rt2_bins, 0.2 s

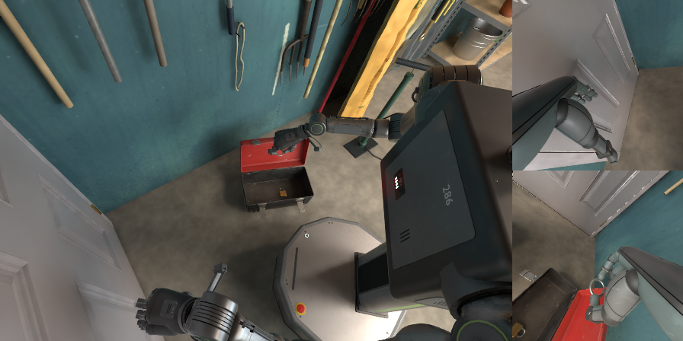R 390 -468 452, 15 -15 -98, 90 44 7, 21, tips 20 28 129, 21 80 130, 7 53 77, -12 50 69, -26 49 63. L 600 266 721, 0 0 -100, -100 0 0, 114, tips 18 13 147, 25 -124 148, 5 -124 149, -15 -125 145, -33 -123 122. Camera 455 303 1509, 2 -52 -85, -98 -18 9

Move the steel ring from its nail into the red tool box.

0 125 130 100 143 142 121 242 128 128 128 128 128 128 128 128 128 128 128 128 128 128 128 128 128 128 128 128 128 0 128 128 128 128 128 128 128 128 128 128 128 128 128 128 128
